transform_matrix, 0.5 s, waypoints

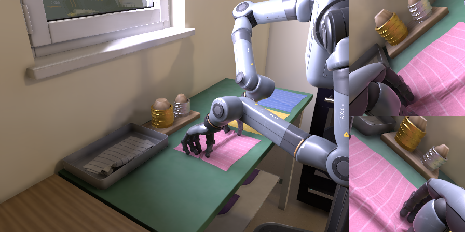R 355 -61 797, -2 0 -100, 96 -27 -2, 34, tips 17 10 124, 25 61 125, 6 61 125, -16 82 121. L 419 124 797, -2 0 -100, -94 35 2, 22, tips 17 -22 126, 25 -60 125, 6 -61 125, -16 -82 121. Base. Camera 183 950 1344, 34 -84 -43, -93 -36 -3
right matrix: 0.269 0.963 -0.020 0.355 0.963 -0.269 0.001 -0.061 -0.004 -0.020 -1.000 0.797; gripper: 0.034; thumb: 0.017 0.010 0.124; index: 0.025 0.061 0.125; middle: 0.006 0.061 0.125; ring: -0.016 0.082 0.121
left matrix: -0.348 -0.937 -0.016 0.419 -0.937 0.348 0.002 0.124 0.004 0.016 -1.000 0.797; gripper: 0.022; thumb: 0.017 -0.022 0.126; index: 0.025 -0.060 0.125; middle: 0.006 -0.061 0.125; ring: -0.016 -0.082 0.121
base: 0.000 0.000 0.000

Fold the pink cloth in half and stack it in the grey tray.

right matrix: 0.267 0.963 -0.028 0.355 0.964 -0.267 0.000 -0.061 -0.008 -0.027 -1.000 0.794; thumb: 0.017 0.010 0.123; index: 0.025 0.061 0.124; ring: -0.016 0.083 0.121
left matrix: -0.348 -0.937 -0.006 0.421 -0.937 0.348 0.000 0.122 0.003 0.006 -1.000 0.793; gripper: 0.000; thumb: 0.024 -0.057 0.117; index: 0.025 -0.061 0.125; middle: 0.006 -0.060 0.125; ring: -0.015 -0.082 0.122
base: 0.000 0.000 -0.001
